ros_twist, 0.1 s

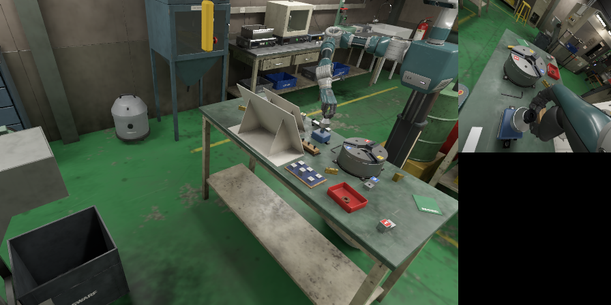R 471 -157 975, -1 1 -100, 29 96 0, 20, tips 6 29 123, 23 66 126, 6 62 124, -10 41 56, -22 41 51. Base. Camera 1586 724 1618, -42 -70 -58, -88 47 6

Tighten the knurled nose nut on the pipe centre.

twist: {linear: {x: -0.034, y: -0.005, z: 0.168}, angular: {x: -0.13, y: -0.50, z: 0.36}}
gripper: {position: 0.036}
thumb: {thumb_x: 0.035, thumb_y: -0.071, thumb_z: 0.002}
index: {index_x: 0.000, index_y: 0.054, index_z: -0.010}
middle: {middle_x: 0.000, middle_y: 0.084, middle_z: 0.004}
ring: {ring_x: 0.005, ring_y: -0.016, ring_z: 0.038}
little: {little_x: 0.007, little_y: -0.019, little_z: 0.020}
cmd_vel: {linear: {x: 0.000, y: 0.000}, angular: {z: 0.00}}
